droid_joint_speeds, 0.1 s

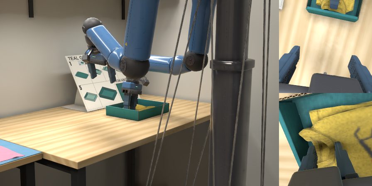R joints 6 -1 93 12 -92 0, 432 -204 33, 2 21 -98, -9 -97 -21, 35. L joints -23 7 113 20 -105 -63, 440 -18 202, 7 -38 -92, -99 5 -10, 94. Torso joints 757. Base. Camera -564 1299 414, 52 -84 -17, -85 -53 0

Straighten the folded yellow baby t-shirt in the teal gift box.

[-0.04, -0.04, 0.19, -0.04, -0.11, 0.11, 0.62, 0.00, 0.00, 0.00, 0.00, 0.00, 0.00, 0.00, 0.000, 0.000, 0.000, 0.00]
